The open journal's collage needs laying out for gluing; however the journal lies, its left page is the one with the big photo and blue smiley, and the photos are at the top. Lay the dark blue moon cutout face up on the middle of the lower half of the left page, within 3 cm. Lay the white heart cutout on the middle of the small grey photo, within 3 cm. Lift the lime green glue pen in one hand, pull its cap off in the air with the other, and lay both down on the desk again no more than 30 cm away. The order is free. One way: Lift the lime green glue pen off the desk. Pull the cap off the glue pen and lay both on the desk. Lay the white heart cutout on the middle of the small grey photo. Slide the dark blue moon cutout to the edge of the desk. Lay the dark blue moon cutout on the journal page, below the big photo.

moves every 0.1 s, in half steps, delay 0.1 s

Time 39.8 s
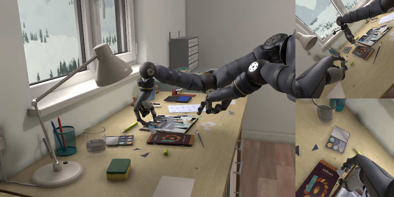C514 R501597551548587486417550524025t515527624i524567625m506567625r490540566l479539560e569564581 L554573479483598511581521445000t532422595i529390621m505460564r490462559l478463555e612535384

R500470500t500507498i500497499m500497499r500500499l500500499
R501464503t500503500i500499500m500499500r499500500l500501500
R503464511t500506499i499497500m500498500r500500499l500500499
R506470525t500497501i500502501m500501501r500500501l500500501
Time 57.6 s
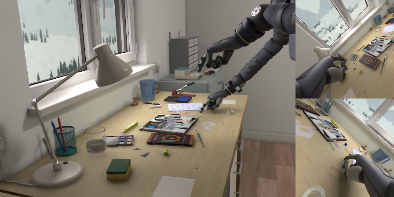C514 R585615633479598500402479503000t533578594i529609622m505540564r490537559l478537554e672515622 L554536479483598511581521445000t532422595i529390621m505460564r490462559l478463555e612497384

R495480501i500501499e516504489
R480480495500504500500i500504499e499498502
R458482489500510500500i500505499
R438488484500512500500i500503499
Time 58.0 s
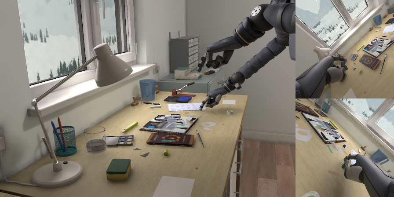C514 R582611632479598501402479506000t533578594i529608622m505540564r490537559l478537554e672515622 L554536479483598511581521445000t532422595i529390621m505460564r490462559l478463555e612497384

R426496479500514500500
R422500479500514500500
R424500478500514500500
R428500480502514501500
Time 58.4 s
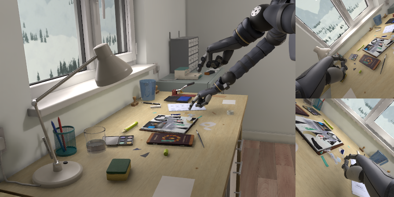C514 R566610628479598503404479516000t533578594i529610621m505540564r490537559l478537554e658517627 L554536479483598511581521445000t532422595i529390621m505460564r490462559l478463555e612497384

R432504481500514500500e433510511
R447514487500510500500
R465524496
R482524499
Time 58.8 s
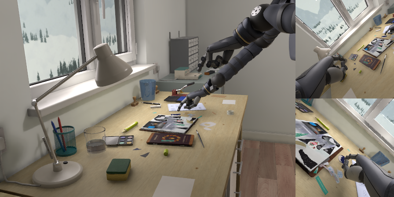C514 R553612625479598505405479524000t533578594i529610621m505540564r490537559l478537554e647521628 L554536479483598511581521445000t532422595i529390621m505460564r490462559l478463555e612497384

R494520499
R500514504
R501506514
R501502522
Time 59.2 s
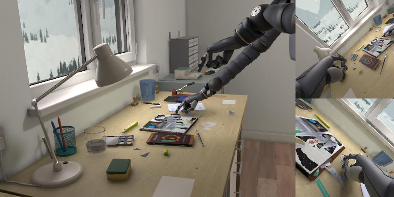C514 R551616625479598505405478524000t533578594i529611621m505540564r490537559l478537554e646524627 L554536479482598511581521445000t532422595i529390621m505460564r490462559l478463555e612497384

R501502522i499498501
R503502523
R507502520
R508502518i499497501
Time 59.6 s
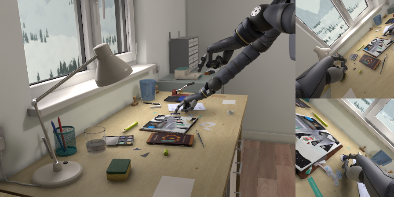C514 R551616630479598505405478524000t533578594i529612621m505540564r490537559l478537554e646523627 L554536479483598511581521445000t532422595i529390621m505460564r490462559l478463555e612497384

R509502520
R509502517i499496502
R509502517
R507500511
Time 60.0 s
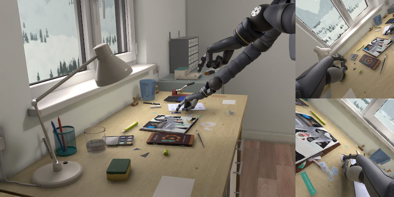C514 R553616634479598505405478524000t533578594i529611621m505540564r490537559l478537554e648523627 L554536479483598511581521445000t532422595i529390621m505460564r490462559l478463555e612497384

R504496505
R500490500i500497501
R498484499
R498486499i501500500
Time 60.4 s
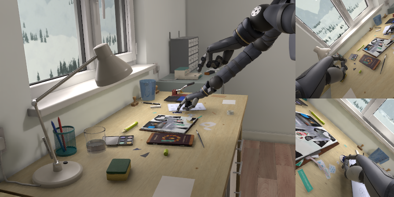C514 R554614635479598505405478524000t533578594i528608622m505540564r490537559l478537554e648522627 L554536479483598511581521445000t532422595i529390621m505460564r490462559l478463555e612497384

R500492500i500502499
Ri500502499
hold
hold
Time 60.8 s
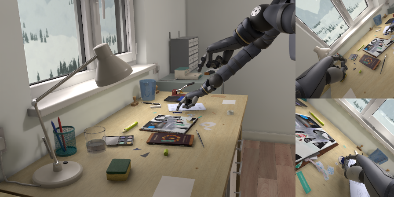C514 R554613635479598505405479524000t533578594i529610622m505540564r490537559l478537554e648520628 L554536479483598511581521445000t532422595i529390621m505460564r490462559l478463555e612497384

R500506500500496500500
R502512501500492500500
R503514502
R502514501
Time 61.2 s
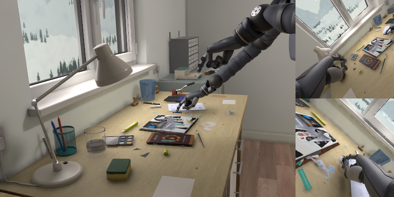C514 R554615635479598504404479520000t533578594i529610621m505540564r490537559l478537554e648521628 L554536479483598511581521445000t532422595i529390621m505460564r490462559l478463555e612497384

R507508504500494500500
R521504512501488498500
R529502515501486498500
R532502512500486500500i500497501
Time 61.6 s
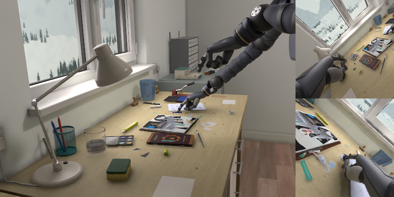C514 R557615637479598503403479513000t533578594i529612620m505540564r490537559l478537554e650522627 L554536479483598511581521445000t532422595i529390621m505460564r490462559l478463555e612497384

R532502512500486500500
R532502509500484500500i500496501
R533502508499484497500
R533502508499486497500i500496502
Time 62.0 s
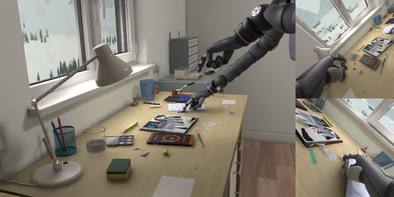C514 R563616639478598501402478503000t533578594i529611621m505540564r490537559l478537554e655522626 L554536479483598511581521445000t532422595i529390621m505460564r490462559l478463555e612497384

R533502508500484500500
R534502506500480500500i499496502
R533502503501476498500
R533504499501476498500e509504496
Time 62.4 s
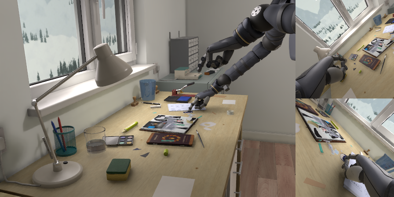C514 R571615640478598498403478488000t533578594i529610621m505540564r490537559l478537554e659521625 L554536479483598511581521445000t532422595i529390621m505460564r490462559l478463555e612497384

R534504497499476497500e510504494
R533504496499476497500i500496501e507500497
R533504496501478498500e504496500
R532504493501478498500i500495502
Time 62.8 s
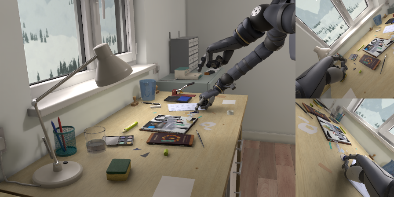C514 R578615639479598494407478471000t533578594i528611621m505540564r490537559l478537554e661522624 L554536479483598511581521445000t532422595i529390621m505460564r490462559l478463555e612497384

R527504493501480498500
R522502494501484498500
R514500497
R505498499499496497500i501495501
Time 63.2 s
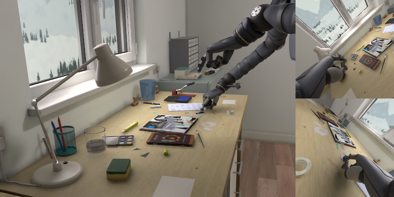C514 R583615638480598492411478461000t533578594i528610622m505540564r490537559l478537554e662521624 L554536479483598511581521445000t532422595i529390621m505460564r490462559l478463555e612497384

R500492500
R500486500
R498488499i500501500
Ri500504499
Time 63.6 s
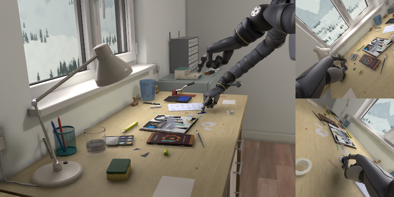C514 R583613638481598491411479460000t533578594i529605622m505540564r490537559l478537554e663519625 L554536479483598511581521445000t532422595i529390621m505460564r490462559l478463555e612497384

hold
hold
R495500504500488500500
R491500507502476501500
R491502507502472501500
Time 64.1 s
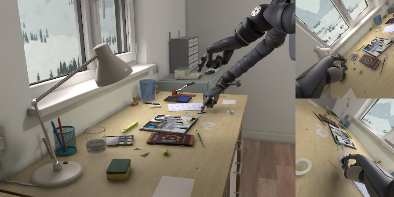C514 R583613638481598490413479454000t533578594i529609621m505540564r490537559l478537554e659519626 L554536479482598511581521445000t532422595i529390621m505460564r490462559l478463555e612497384

R491504507500470500500
R488504509498470499500
R488506509500472500500
R491510507500482500500
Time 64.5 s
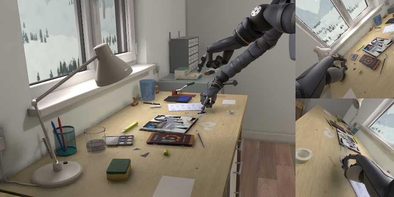C514 R581614640483598487424479438000t533578594i529609621m505540564r490537559l478537554e651521627 L554536479482598511581521445000t532422595i529390621m505460564r490462559l478463555e612497384

R499512502501492498500
R512508491
R524504479500500500500
R526504471
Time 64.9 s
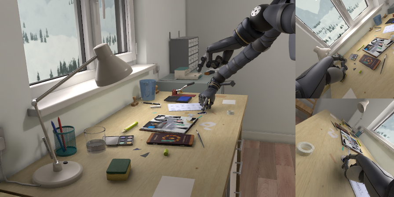C514 R581615639484598486430479432000t533578594i528611621m505540564r490537559l478537554e649523627 L554536479483598511581521445000t532422595i529390621m505460564r490462559l478463555e612497384

R525504466i500498501
R521502464
R517502464i500497501
R515502463i500496501
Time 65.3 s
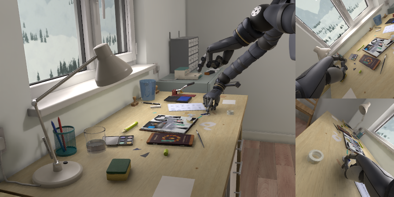C514 R586616632484598485430478432000t533578594i529612621m505540564r490537559l478537554e656520627 L554536479483598511581521445000t532422595i529390621m505460564r490462559l478463555e612497384

R516502461
R520502463i500496502
R523502465501502498500
R525504466i501496502
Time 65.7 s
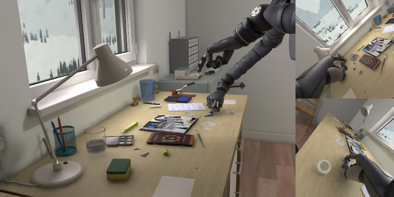C514 R589616625484598485430478432000t533578594i528611621m505540564r490537559l478537554e660519626 L554536479483598511581521445000t532422595i529390621m505460564r490462559l478463555e612497384

R527504467
R527504467501502498500
R528504468
R529504471503502499500e534496485
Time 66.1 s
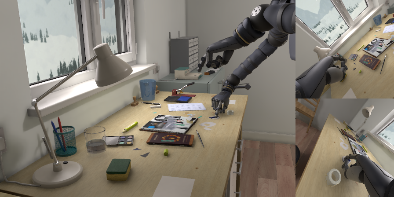C514 R595616617484598485429478433000t533578594i529611621m505540564r490537559l478537554e668516624 L554536479483598511581521445000t532422595i529390621m505460564r490462559l478463555e612497384

R531502472503502499500e535498484
R531504472501502498500i500495502e536500482
R531504472501502498500e540506475
R532504473e545510467
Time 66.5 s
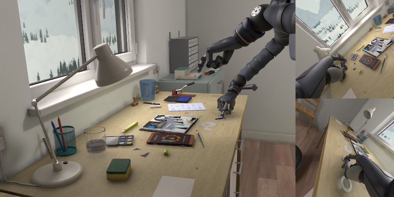C514 R600616611484598485428478434000t533578594i529611621m505540564r490537559l478537554e673517621 L554536479483598511581521445000t532422595i529390621m505460564r490462559l478463555e612497384

R532504473501502498500e545510464
R532504473501504498500e542510464
R529504475e539508465
R524502479e532506470
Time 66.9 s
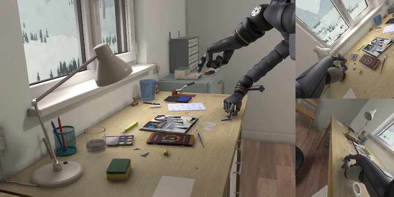C514 R607616605483597485427478435000t533578594i529611621m505540564r490537559l478537554e683519613 L554536479483598511581521445000t532422595i529390621m505460564r490462559l478463555e612497384

R518502485e523504477
R511500493i500495501e516502484
R505496499e513500489
R503490499i500494501e513498489
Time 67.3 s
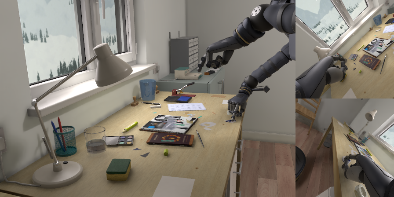C514 R611615602483598485427478435000t533578594i529609621m505540564r490537559l478537554e689521607 L554536479483598511581521445000t532422595i529390621m505460564r490462559l478463555e612497384

R502486501503502499500i500496501e513498487
R500488500i500501500e508500491
Ri500504499
Ri500504499
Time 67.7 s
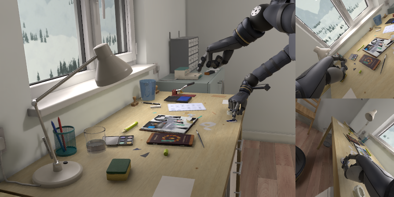C514 R611613602484598486426479436000t533578594i529605622m505540564r490537559l478537554e691521606 L554536479482598511581521445000t532422595i529390621m505460564r490462559l478463555e612497384

hold
R499502502
R493504512500494500500e490514501
R488508521500490500500e481528500
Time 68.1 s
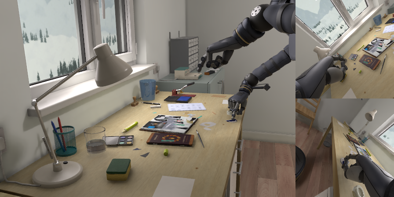C514 R611613602484598487426479436000t533578594i529609621m505540564r490537559l478537554e691521606 L554536479483598511581521445000t532422595i529390621m505460564r490462559l478463555e612497384

R488512516500492500500e484530495
R496514507e492524490
R507510500e502516485
R516504493e511510481
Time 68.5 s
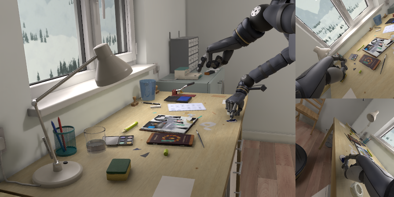C514 R609616605484598485430478432000t533578594i529611621m505540564r490537559l478537554e688528604 L554536479483598511581521445000t532422595i529390621m505460564r490462559l478463555e612497384

R521504492e515506479
R521502492e516504477
R521502492i500497502e516506477
R520504493i500496502e515506479
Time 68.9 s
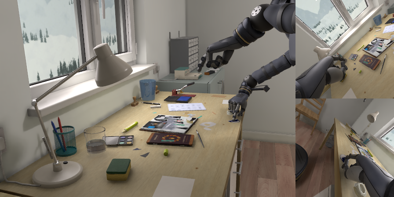C514 R613616603484598485430478432000t533578594i529612620m505540564r490537559l478537554e692529599 L554536479483598511581521445000t532422595i529390621m505460564r490462559l478463555e612497384

R520502493i500495502e512506479
R517502494i500494502e511506478
R510500494i500496502e508506482
R504494498i500495502e505506487
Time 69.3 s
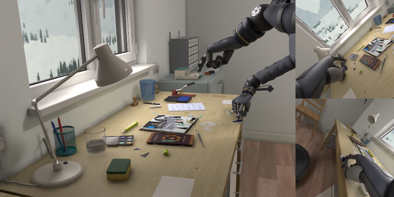C514 R616616602484598485430478432000t533578594i529612621m505540564r490537559l478537554e694530595 L554536479482598511581521445000t532422595i529390621m505460564r490462559l478463555e612497384

R500484500i500496501e507504484
R500472500i500496501e510504480
R500464500i500501499e512494488
R501464498i500503499
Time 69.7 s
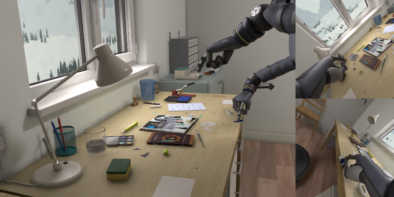C514 R617612602484598486430479432000t533578594i529607622m505540564r490537559l478537554e695531591 L554536479483598511581521445000t532422595i529390621m505460564r490462559l478463555e612497384

R500478500
R500492500
hold
hold
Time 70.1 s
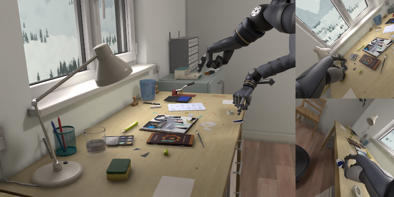C514 R617607602484598486430479432000t533578594i529610621m505540564r490537559l478537554e697529591 L554536479483598511581521445000t532422595i529390621m505460564r490462559l478463555e612497384

R497516501
R495530501
R493534503
R495532501
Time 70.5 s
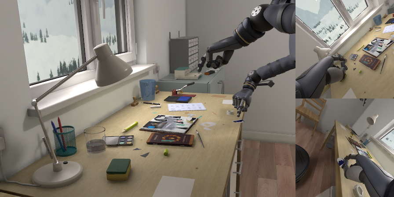C514 R616610602484598486430479432000t533578594i529610621m505540564r490537559l478537554e696531591 L554536479483598511581521445000t532422595i529390621m505460564r490462559l478463555e612497384

R497524501
R498516499
R501508498
R504504498
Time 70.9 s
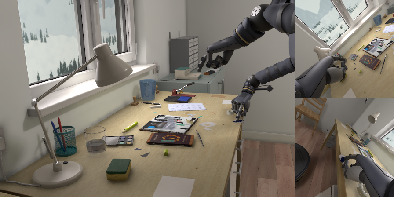C514 R615616602484598485430478432000t533578594i529611621m505540564r490537559l478537554e693534591 L554536479482598511581521445000t532422595i529390621m505460564r490462559l478463555e612497384

R507504497
R508504498
R507500497i501497501
R504496498i502497501
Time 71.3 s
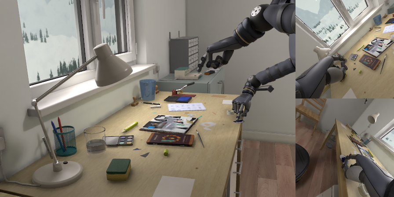C514 R616616602484598485430478432000t533578594i527612621m505540564r490537559l478537554e694533590 L554536479483598511581521445000t532422595i529390621m505460564r490462559l478463555e612497384

R503486499i502496501
R502474501
R500466500i500499500
R500464500i500501500
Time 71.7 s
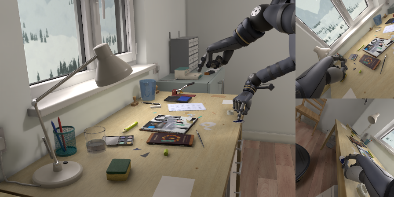C514 R617613602484598486430479432000t533578594i529608622m505540564r490537559l478537554e695531591 L554536479483598511581521445000t532422595i529390621m505460564r490462559l478463555e612497384

R500476500
R500492500i500501500
hold
hold
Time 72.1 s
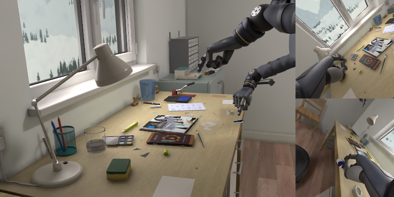C514 R617608601484598486430479432000t533578594i529609621m505540564r490537559l478537554e697528591 L554536479483598511581521445000t532422595i529390621m505460564r490462559l478463555e612497384

R497514501e493514496
R495528501e486522496
R495532501e484522500
R493530503
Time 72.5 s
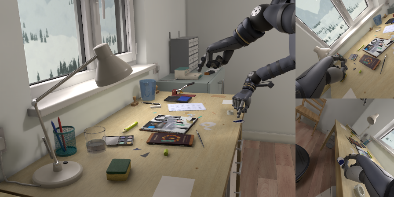C514 R616612602484598486430479432000t533578594i529609621m505540564r490537559l478537554e696531591 L554536479482598511581521445000t532422595i529390621m505460564r490462559l478463555e612497384

R497522501
R500514500
R502508501
hold
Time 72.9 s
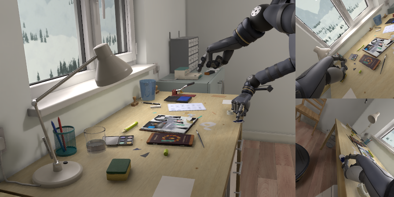C514 R615616602484598485430478432000t533578594i529611621m505540564r490537559l478537554e693534591 L554536479482598511581521445000t532422595i529390621m505460564r490462559l478463555e612497384

R504504498i499498501
R507504497
R507504497
R508502495i501496501
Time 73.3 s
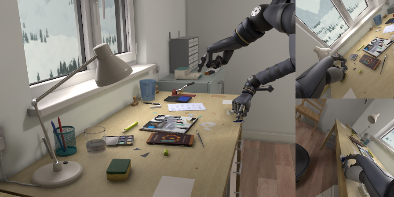C514 R616616602484598485430478432000t533578594i527612620m505540564r490537559l478537554e694534590 L554536479483598511581521445000t532422595i529390621m505460564r490462559l478463555e612497384

R507502497
hold
R502500501i501496502
R502494501
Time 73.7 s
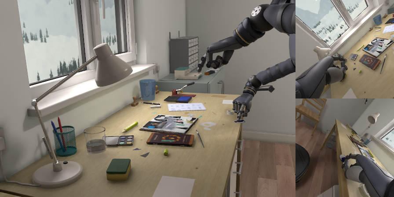C514 R617616601484598485430478432000t533578594i528611620m505540564r490537559l478537554e694534590 L554536479483598511581521445000t532422595i529390621m505460564r490462559l478463555e612497384

R502484501i501495502
R502474501
R501466498i500501500
R501464498
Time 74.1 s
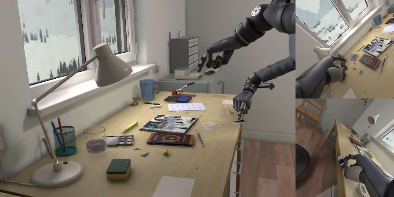C514 R617611601484598486430479432000t533578594i529607622m505540564r490537559l478537554e696531591 L554536479483598511581521445000t532422595i529390621m505460564r490462559l478463555e612497384

R500478500i499502499
hold
Ri500501499
hold
R500498500
